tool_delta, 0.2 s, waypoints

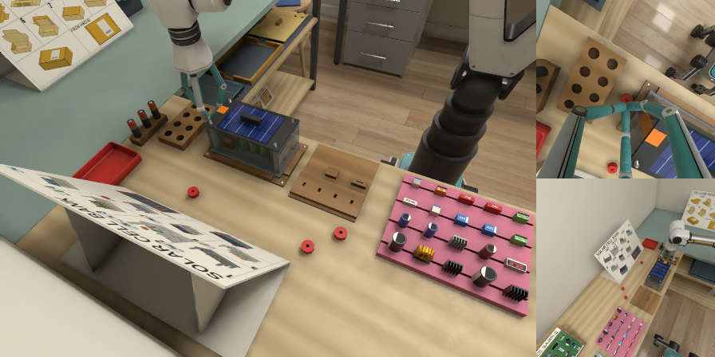R -179 530 603, 2 100 -1, 88 -2 -47, 0, tips 0 -4 200, 4 4 201, -6 3 200. Base. Camera 1409, -5 79 61, 100 7 0

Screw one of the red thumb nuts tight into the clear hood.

R501499527t500506498i493495497m506496497 B500500500
